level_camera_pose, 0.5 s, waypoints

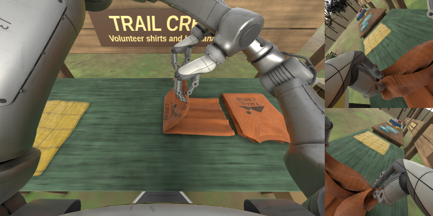R 85 280 509, -1 99 -15, -100 -1 1, 0, tips 17 42 133, 25 57 136, 2 53 135, -12 50 131. L 83 280 315, -1 99 -15, 100 1 0, 0, tips 17 -41 134, 26 -56 136, 2 -54 136, -11 -50 131. Base. Head 0 48. Camera 1320, 0 75 67, 100 0 0
R521570377499599485400499501000t500500500i500500500m500500500r500500500 L521570329499599485600501500000t500500500i500500500m500500500r500500500 B500500500 E500500

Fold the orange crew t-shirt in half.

R528574377500598483400500501000t505536481i495478489m503488493r500501501 L527574329500598483600500500000t505463480i494522489m504514493r500499500 E499500
